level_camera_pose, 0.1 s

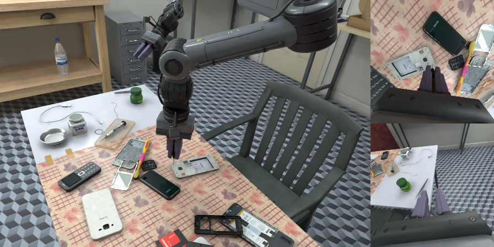R -176 459 1180, -58 58 -58, -71 0 71, 22. L -4 527 627, 0 100 0, -98 0 20, 10. Base. Camera 579, 3 56 83, 100 -5 0
R456615545442558442429500571022 L499632407500600500402500520010 B500500500

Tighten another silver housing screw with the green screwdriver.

R456615545442557442429500571022 L499632407500600500404500470000
